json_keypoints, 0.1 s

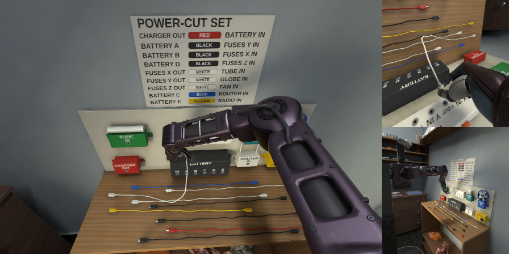R 605 -52 1028, 60 -58 -56, 6 72 -69, 1, tips 13 30 104, 13 49 105, 5 38 53, -9 35 47, -18 35 42. Base. Head -8 38. Camera 137 -13 1515, 78 -11 -61, -14 -99 0
{"arm": {"points": [533.5, 17.3, 1094.3, 604.4, -60.0, 1035.0, 605.6, -44.7, 1020.3], "thumb": [12.7, 29.7, 104.3], "index": [13.2, 49.3, 105.1], "middle": [5.4, 37.8, 53.0], "ring": [-8.7, 35.4, 46.7], "little": [-18.3, 35.1, 42.5]}, "base": [0.0, 0.0, 0.000], "head": [-0.136, 0.656]}

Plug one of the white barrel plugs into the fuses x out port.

{"arm": {"points": [542.7, 16.2, 1093.5, 613.7, -60.7, 1033.8, 614.8, -46.3, 1020.0], "thumb": [14.3, 41.4, 100.7], "index": [15.0, 38.1, 100.9], "middle": [5.4, 37.3, 53.5], "ring": [-8.4, 35.2, 46.9], "little": [-18.0, 35.1, 42.4]}, "base": [-0.1, 0.1, 0.000]}
